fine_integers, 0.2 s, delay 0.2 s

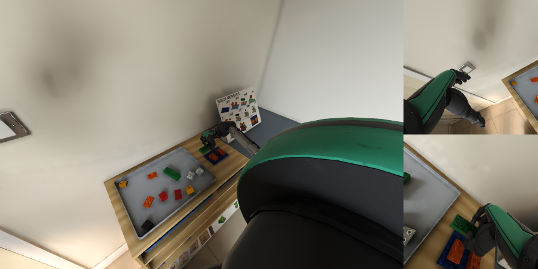R 477 -529 75, 1 1 -100, 100 -3 1, 8, tips 17 31 107, 18 62 108, 6 45 63, -11 43 56, -22 42 51. L 494 72 521, 1 1 -100, -100 0 -1, 96, tips 15 12 123, 21 -106 124, 4 -106 125, -13 -107 122, -28 -104 102. Base. Head -45 37. Camera 71 -62 644, 55 -57 -61, -71 -70 2
47733,-52943,7463,22561,21791,214,776,1743,3078,10661,1788,6234,10793,631,4474,6289,-1053,4310,5611,-2214,4157,5096,49425,7174,52093,-22130,22134,15,9600,1509,1201,12308,2107,-10568,12423,399,-10622,12529,-1252,-10689,12155,-2812,-10441,10220,0,0,0,-7888,6418

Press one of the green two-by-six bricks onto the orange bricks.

44441,-57245,5809,22476,21943,233,0,1746,3477,10463,1878,5828,10589,629,4474,6448,-1049,4205,5733,-2164,4171,5214,49421,7160,52097,-22125,22125,18,9600,1509,1201,12308,2107,-10568,12423,399,-10622,12529,-1252,-10689,12155,-2812,-10441,10220,5,-4,-3,-7885,6417
